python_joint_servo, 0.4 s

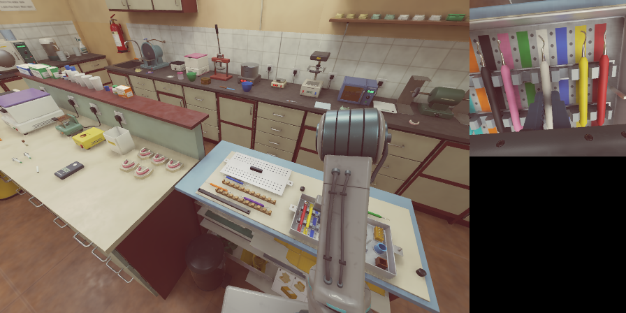R joints -7 36 -29 121 33 31 -28, 471 -119 36, 0 0 -100, 31 95 0, 10. Torso joints 553. Base. Camera 7 165 724, 75 14 -64, 18 -98 0
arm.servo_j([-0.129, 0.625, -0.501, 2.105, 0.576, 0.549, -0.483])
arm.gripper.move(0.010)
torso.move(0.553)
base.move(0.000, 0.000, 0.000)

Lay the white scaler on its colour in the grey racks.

arm.servo_j([-0.127, 0.625, -0.499, 2.107, 0.577, 0.547, -0.484])
arm.gripper.move(0.025)
